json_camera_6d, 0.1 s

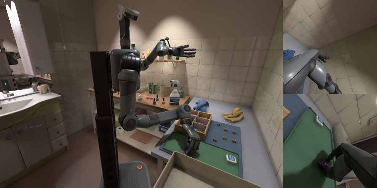R 265 310 708, -29 96 7, 45 20 -87, 12, tips 17 25 123, 25 63 125, 6 43 74, -13 41 66. L 366 -334 943, 70 9 -71, -71 -8 -70, 96, tips 17 13 122, 29 -106 123, 6 -107 125, -18 -107 121. Base. Camera 552, -1 -95 -32
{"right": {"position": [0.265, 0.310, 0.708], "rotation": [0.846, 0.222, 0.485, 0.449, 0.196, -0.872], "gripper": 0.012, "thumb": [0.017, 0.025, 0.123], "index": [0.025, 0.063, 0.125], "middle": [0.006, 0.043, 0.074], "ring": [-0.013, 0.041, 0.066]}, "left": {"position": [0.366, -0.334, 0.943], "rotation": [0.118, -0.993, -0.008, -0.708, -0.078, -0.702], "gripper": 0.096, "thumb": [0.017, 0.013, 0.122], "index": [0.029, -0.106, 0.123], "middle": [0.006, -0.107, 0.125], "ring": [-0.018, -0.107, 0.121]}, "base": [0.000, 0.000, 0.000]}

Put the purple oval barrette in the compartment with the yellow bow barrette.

{"right": {"position": [0.265, 0.309, 0.708], "rotation": [0.846, 0.222, 0.485, 0.449, 0.196, -0.872], "gripper": 0.000, "thumb": [0.019, 0.040, 0.119], "index": [0.024, 0.049, 0.120], "middle": [0.006, 0.043, 0.072], "ring": [-0.013, 0.041, 0.064]}, "left": {"position": [0.366, -0.334, 0.943], "rotation": [0.118, -0.993, -0.008, -0.708, -0.079, -0.702], "gripper": 0.096, "thumb": [0.017, 0.013, 0.122], "index": [0.029, -0.106, 0.124], "middle": [0.006, -0.107, 0.125], "ring": [-0.018, -0.107, 0.121]}, "base": [0.000, 0.000, 0.000]}
